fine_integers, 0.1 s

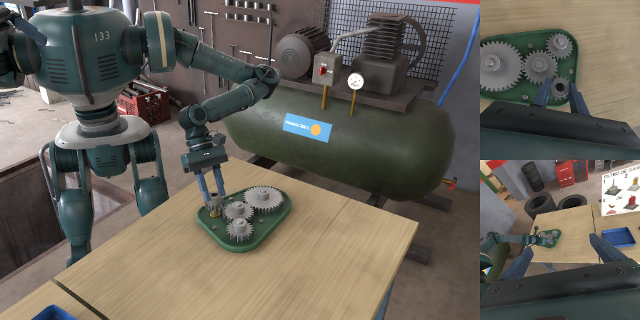R 357 -84 469, 47 72 -50, 79 -60 -11, 110. L 399 292 76, 51 14 -85, 28 -96 1, 34. Base. Camera 1238 142 671, -84 22 -50, 25 97 0
35669,-8400,46868,-21305,-9761,-11389,11000,39867,29171,7616,-29269,-4311,-8412,3362,0,0,0

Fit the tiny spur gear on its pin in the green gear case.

35658,-8409,46869,-21303,-9760,-11390,11000,39842,29173,6226,-29267,-4305,-8416,11,24,6,-3
